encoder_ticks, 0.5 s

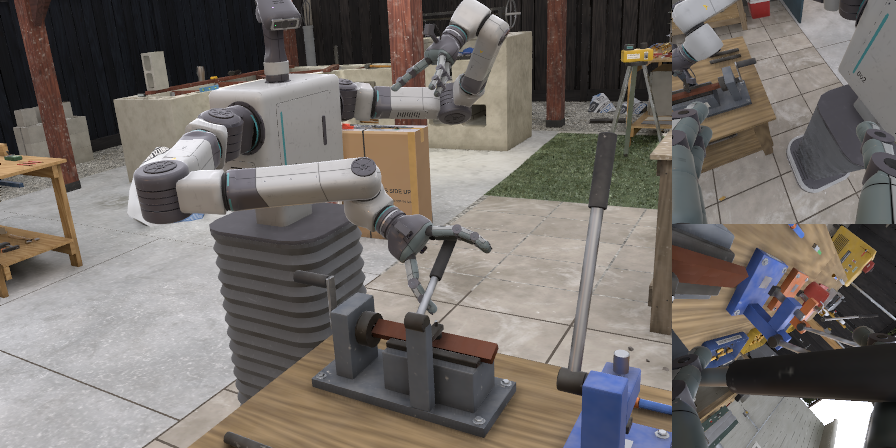R joints 74 69 -75 106 -153 52 -155, 669 -384 250, 88 -17 -44, 44 61 65, 125, tips 0 -74 144, 12 68 147, -12 68 146. L joints 78 40 -46 99 -53 93 -136, 375 56 516, -30 -72 -62, -92 40 -2, 126, tips 0 75 145, 12 -74 147, -12 -74 147. Torso joints 346. Camera 1113 -1353 704, -55 77 -31, 83 56 -9
2891,2834,1190,3256,304,2640,281,125,0,-74,144,12,68,147,-12,68,146,2935,2508,1528,3177,1440,3104,500,126,0,75,145,12,-74,147,-12,-74,147,346

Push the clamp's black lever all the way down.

2957,2824,1106,3262,281,2658,283,109,0,-53,149,12,61,149,-12,68,146,2934,2509,1528,3173,1441,3106,496,126,0,75,145,12,-74,147,-12,-74,147,346
